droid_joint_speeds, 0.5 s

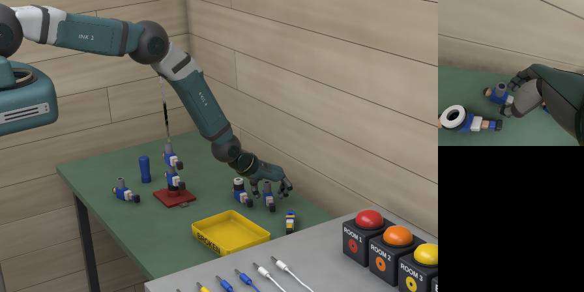R joints -1 98 57 -17 36, 719 41 739, 18 36 -92, 89 -46 -1, 46, tips 15 16 124, 21 77 125, 4 78 125. Torso joints 832. Base. Camera -279 -1469 1600, 46 81 -37, 85 -52 -8

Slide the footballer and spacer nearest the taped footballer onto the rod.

[-0.03, 0.14, -0.23, 0.09, -0.01, 0.52, 0.000, 0.000, 0.000, 0.000, 0.000, 0.000, 0.000, 0.000, 0.000, 0.000, 0.000, 0.000, 0.000]
